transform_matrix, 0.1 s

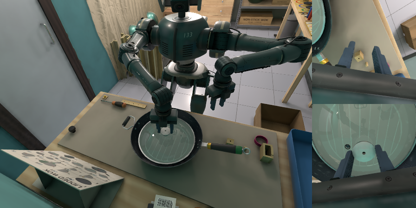R 529 77 123, 1 1 -100, -26 97 1, 46. L 358 271 180, -1 1 -100, -72 70 1, 38. Base. Camera 951 280 748, -63 -35 -69, -39 91 -10
right matrix: -0.965 -0.261 0.005 0.529 -0.261 0.965 0.008 0.077 -0.007 0.006 -1.000 0.123; gripper: 0.046
left matrix: -0.698 -0.716 -0.008 0.358 -0.716 0.698 0.007 0.271 0.000 0.010 -1.000 0.180; gripper: 0.038
base: 0.000 0.000 0.000

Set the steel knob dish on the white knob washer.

right matrix: -0.965 -0.261 0.006 0.529 -0.261 0.965 0.009 0.077 -0.008 0.007 -1.000 0.119; gripper: 0.045
